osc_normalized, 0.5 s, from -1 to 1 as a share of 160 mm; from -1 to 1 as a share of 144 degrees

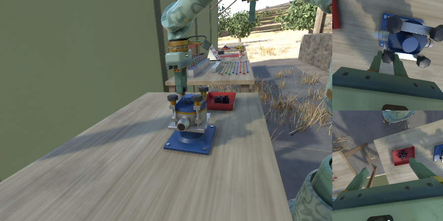R 399 -244 369, 0 0 -100, 0 100 0, 110. L 602 167 161, 0 0 -100, 3 100 0, 30. Base. Camera 401 707 309, 42 -83 -36, -91 -41 -11

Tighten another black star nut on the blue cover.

[0.000, 0.000, 0.000, 0.000, 0.000, 0.000, -1.00, 0.004, -0.001, 0.000, -0.001, 0.001, -0.013, 0.23, 0.000, 0.000, 0.000]
